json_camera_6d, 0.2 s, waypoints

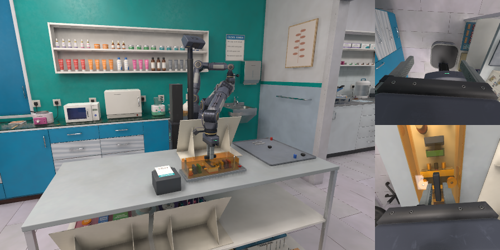R 126 171 1151, 1 97 23, -34 -21 92, 24. L 419 -341 2056, 1 97 23, 26 22 -94, 110. Base. Camera 537, -1 -97 -23
{"right": {"position": [0.126, 0.171, 1.151], "rotation": [-0.941, 0.087, -0.327, -0.338, -0.213, 0.917], "gripper": 0.024}, "left": {"position": [0.419, -0.341, 2.056], "rotation": [0.965, -0.073, 0.251, 0.261, 0.222, -0.939], "gripper": 0.110}, "base": [0.000, 0.000, 0.000]}

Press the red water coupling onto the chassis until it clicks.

{"right": {"position": [0.127, 0.171, 1.151], "rotation": [-0.941, 0.086, -0.328, -0.339, -0.216, 0.916], "gripper": 0.029}, "left": {"position": [0.419, -0.342, 2.056], "rotation": [0.965, -0.073, 0.251, 0.261, 0.221, -0.940], "gripper": 0.110}, "base": [0.000, 0.000, 0.000]}
